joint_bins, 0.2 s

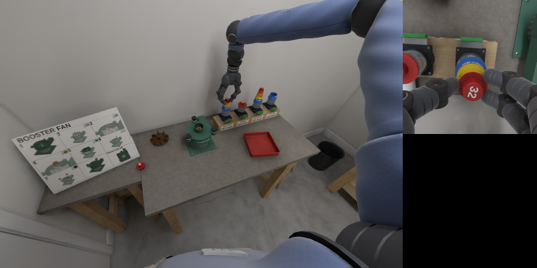R joints 112 35 -123 84 -71 20 37, 884 -299 1012, 0 3 -100, -20 98 3, 29, tips 0 -25 176, 15 26 177, -15 26 178. Torso joints 720. Base. Camera 136 -19 1536, 68 -11 -73, -16 -99 0

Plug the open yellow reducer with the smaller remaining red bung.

128 128 128 128 128 128 128 53 128 123 129 128 132 129 128 132 129 128 128 128 128
